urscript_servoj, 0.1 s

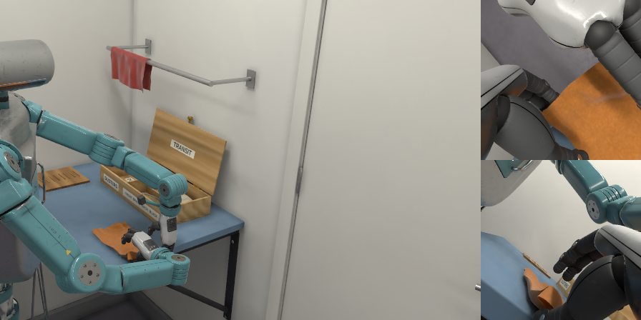R joints 39 14 -39 58 117 -90 -101, 392 -9 836, -31 70 -65, -26 59 76, 50, tips 15 13 124, 21 78 125, 4 78 125. L joints 74 -2 -82 55 65 -91 -9, 475 29 834, -28 63 -72, -29 66 69, 50, tips 15 -13 124, 21 -78 125, 4 -79 125. Torso joints 304. Base. Camera 215 -1366 1675, 33 88 -36, 94 -31 9
servoj([0.6862, 0.2378, -0.6809, 1.0052, 2.0365, -1.5669, -1.7711]) # right
rq_move(122) # right
set_thumb([0.015, 0.013, 0.124]) # right
set_index([0.021, 0.078, 0.125]) # right
set_middle([0.004, 0.078, 0.125]) # right
servoj([1.2896, -0.0432, -1.4256, 0.9677, 1.1277, -1.5874, -0.1515]) # left
rq_move(121) # left
set_thumb([0.015, -0.013, 0.124]) # left
set_index([0.021, -0.078, 0.125]) # left
set_middle([0.004, -0.079, 0.125]) # left
set_torso([0.304])
set_base([0.000, 0.000, 0.0000])

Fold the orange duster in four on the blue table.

servoj([0.6906, 0.2342, -0.6807, 0.9878, 2.0355, -1.5734, -1.7812]) # right
rq_move(143) # right
set_thumb([0.015, 0.017, 0.124]) # right
set_index([0.021, 0.073, 0.125]) # right
set_middle([0.004, 0.073, 0.125]) # right
servoj([1.2870, -0.0491, -1.4271, 0.9580, 1.1250, -1.5827, -0.1541]) # left
rq_move(141) # left
set_thumb([0.015, -0.017, 0.124]) # left
set_index([0.021, -0.073, 0.125]) # left
set_middle([0.004, -0.074, 0.125]) # left
set_base([0.000, 0.000, 0.0004])
